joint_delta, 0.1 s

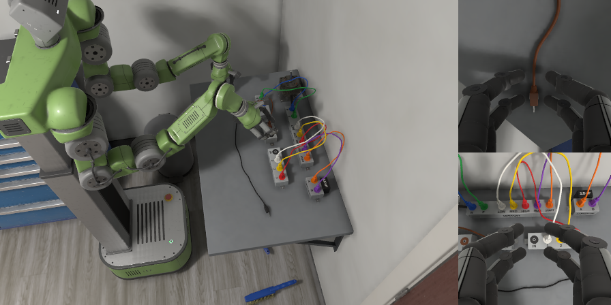R joints -14 -10 84 54 27 -109 136, 632 -100 194, 62 0 -78, 0 -100 0, 24, tips 18 -20 147, 18 20 146, -18 20 147, -18 -20 147. L joints 9 -13 80 41 52 -137 93, 509 268 24, 0 0 -100, -64 -77 0, 24, tips 18 21 146, 18 -20 147, -18 -20 147, -18 21 146. Torso joints 678. Base. Camera 440 -899 1246, 3 56 -82, 99 -14 -6

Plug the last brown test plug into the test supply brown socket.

Ri500500500m500500500r500500500 L500502483505488517488492t500497499i500506498m500507498r500494498 B500500500
